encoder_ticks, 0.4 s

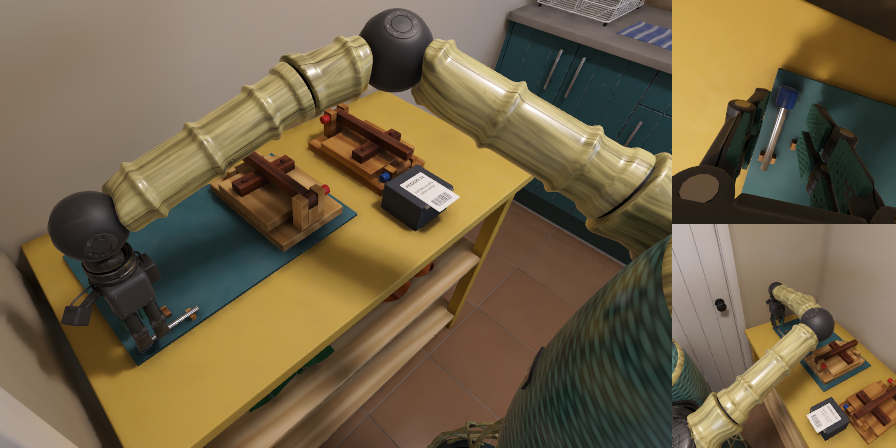R joints 107 0 70 81 110 74 -8, 721 257 65, 0 0 -100, 99 -12 0, 38. Torso joints 532. Base. Camera 278 367 670, 40 -58 -71, -80 -60 4
3266,2043,2843,2972,3305,2886,1962,38,532,0,0,2048

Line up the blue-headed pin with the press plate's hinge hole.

3255,2041,2834,2972,3296,2874,1970,35,532,0,0,2048
